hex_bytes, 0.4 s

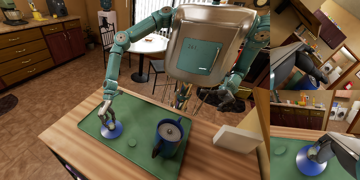R -116 604 430, 41 82 -40, -71 0 -71, 13, tips 12 28 124, 19 68 125, 6 45 63. L 345 370 406, -98 -9 -15, -16 12 98, 96, tips 15 12 123, 21 -106 124, 4 -106 125. Camera 656, 2 63 77, 100 -3 0

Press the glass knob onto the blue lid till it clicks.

7B1801870800800800FFF8137FC806800800800800800800800800800800800800000800800800800800800800800800
